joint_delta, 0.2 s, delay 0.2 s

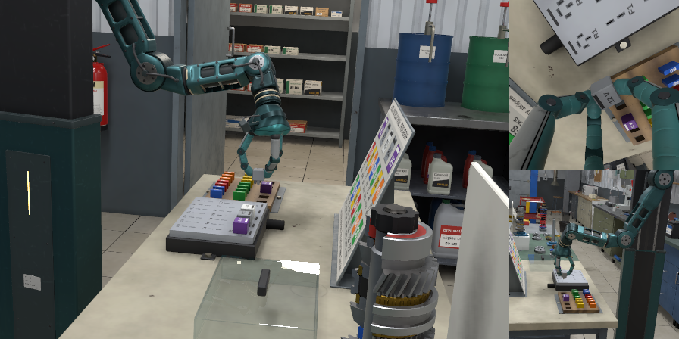R joints 80 21 82 -33 -81 -123, 97 -457 110, 0 0 -100, 75 66 1, 15, tips 0 -5 150, 30 18 151, -5 3 151. Torso joints 812. Base. Camera -1278 -896 480, 92 31 -25, 33 -94 5

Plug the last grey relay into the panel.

R617519462541578411520t500531475i458475471m538478458 B500500500
